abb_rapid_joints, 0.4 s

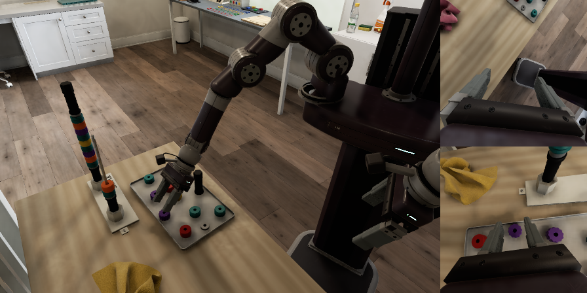R joints 43 47 76 32 119 25 33, 482 -473 68, 66 -12 -74, -18 -98 0, 45. L joints -6 31 -3 117 37 42 77, 421 59 327, -5 -40 -92, -98 -16 12, 94. Torso joints 811. Base. Camera 873 60 763, -63 -49 -60, -61 79 0
T_ROB_R: MoveAbsJ [43.1,47.2,76.0,32.1,119.3,24.7,33.0], vmax, fine, tool0;
T_ROB_R: g_MoveTo 44.5;
T_ROB_L: MoveAbsJ [-6.1,31.4,-3.5,117.1,37.2,41.6,77.0], vmax, fine, tool0;
T_ROB_L: g_MoveTo 94.0;
Set_torso [811.4];
Set_base [0.0,0.0,0.0];

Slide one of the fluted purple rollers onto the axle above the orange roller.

T_ROB_R: MoveAbsJ [43.1,48.1,75.6,31.6,119.4,24.7,33.0], vmax, fine, tool0;
Set_base [-0.2,-0.1,0.0];
